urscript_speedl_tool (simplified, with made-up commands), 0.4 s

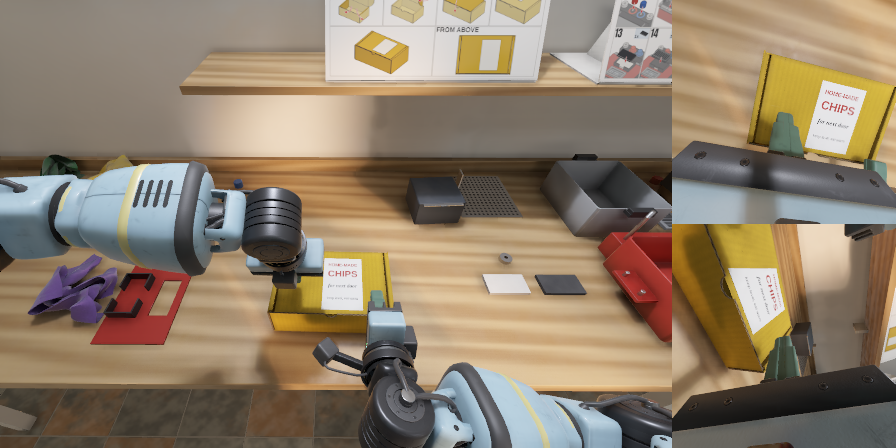R 71 462 272, 3 34 94, 0 -94 34, 0. L -74 458 317, 1 95 30, 100 0 -3, 0. Base. Head 0 46. Camera 572, 0 71 70, 100 0 0

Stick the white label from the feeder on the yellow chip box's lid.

right: speedl(in_tool([-0.056, 0.003, 0.105, 0.00, 0.00, 0.00]), a=5)
right: rq_move(255)
left: speedl(in_tool([0.014, -0.088, 0.049, 0.00, 0.00, 0.00]), a=5)
left: rq_move(254)
set_base([0.000, 0.000, 0.000])
set_head([0.00, 0.00])
